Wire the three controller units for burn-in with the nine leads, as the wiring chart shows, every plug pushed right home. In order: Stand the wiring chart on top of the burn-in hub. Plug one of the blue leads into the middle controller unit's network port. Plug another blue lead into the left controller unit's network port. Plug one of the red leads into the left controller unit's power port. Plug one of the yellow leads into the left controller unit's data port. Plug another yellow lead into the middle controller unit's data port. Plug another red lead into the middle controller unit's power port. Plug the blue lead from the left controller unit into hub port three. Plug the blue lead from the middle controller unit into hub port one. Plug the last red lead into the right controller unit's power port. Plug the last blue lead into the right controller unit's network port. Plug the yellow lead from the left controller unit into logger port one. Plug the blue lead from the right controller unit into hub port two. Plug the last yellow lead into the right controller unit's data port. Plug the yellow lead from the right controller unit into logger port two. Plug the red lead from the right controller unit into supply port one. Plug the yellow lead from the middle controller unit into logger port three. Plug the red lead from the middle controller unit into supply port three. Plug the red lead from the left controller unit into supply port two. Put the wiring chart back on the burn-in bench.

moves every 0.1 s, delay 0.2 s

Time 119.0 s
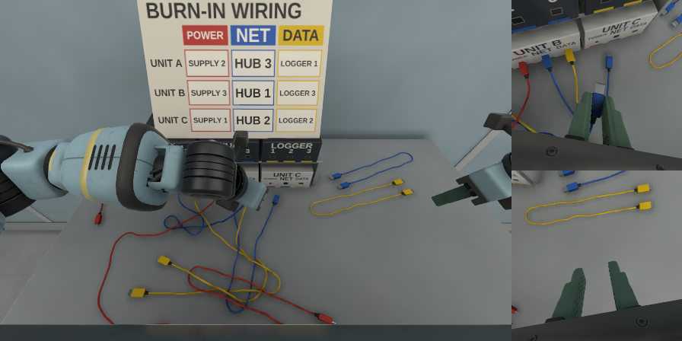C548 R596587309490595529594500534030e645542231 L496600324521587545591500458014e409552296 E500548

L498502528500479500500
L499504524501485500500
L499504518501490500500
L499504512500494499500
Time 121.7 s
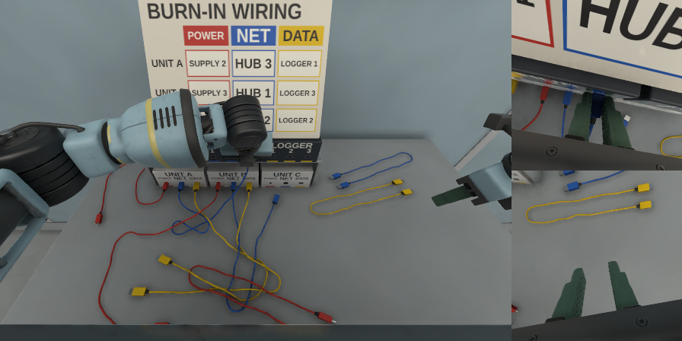C548 R596587310490595529594500534030e645542232 L493601351500588547600500500014e421553300 E500548

L499500508
L499501504
hold
L499500504502500500514
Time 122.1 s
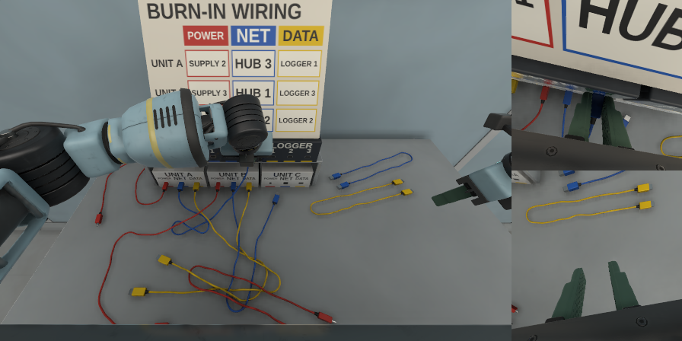C548 R596587310490595529594500534030e645542231 L493601350499588547600500501014e421553300 E500548

hold
L502500504
hold
hold
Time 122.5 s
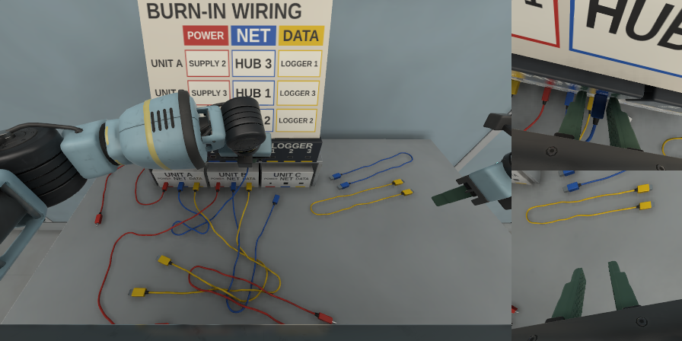C548 R596587310490595529594500534030e645542231 L492601350499588548600501501027e421553300 E500548

hold
R495501503501501500503 L503497501
R487501505502503500500 L502493498
R475502507502505501495 L500486492500501500500
